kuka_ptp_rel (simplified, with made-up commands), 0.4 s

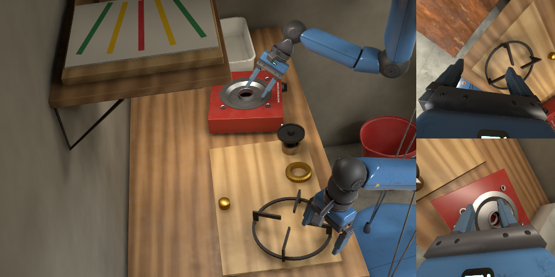R joints 36 -3 113 28 -80 90, 490 -385 138, 64 11 -76, 66 -58 48, 51. L joints 8 12 106 7 -106 -162, 532 256 148, 22 -8 -97, 38 -91 16, 94. Torso joints 695. Base. Camera 921 1078 1291, -12 -74 -66, -96 25 -10

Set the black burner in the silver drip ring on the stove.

R: PTP_REL {A1 -1.99, A2 -2.55, A3 3.14, A4 0.91, A5 -1.05, A6 -24.15}
R: GRIP(48.2)
